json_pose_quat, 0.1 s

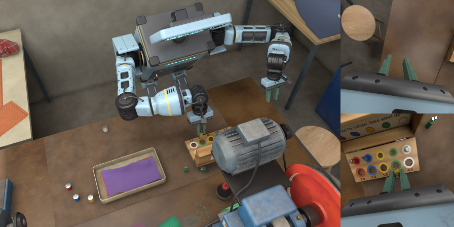R 549 -47 89, 25 0 -97, -1 -100 0, 15. L 511 361 112, 26 1 -96, 0 -100 -1, 32. Base. Camera 1249 -464 1239, -58 22 -78, 37 93 -1
{"right": {"position": [0.549, -0.047, 0.089], "rotation": [0.000, -0.992, 0.003, -0.127], "gripper": 0.015}, "left": {"position": [0.511, 0.361, 0.112], "rotation": [0.003, -0.991, -0.001, -0.134], "gripper": 0.032}, "base": [0.000, 0.000, 0.000]}

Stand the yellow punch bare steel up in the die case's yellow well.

{"right": {"position": [0.580, -0.019, 0.086], "rotation": [0.002, -0.992, 0.002, -0.130], "gripper": 0.000}, "left": {"rotation": [0.003, -0.991, -0.001, -0.133]}}
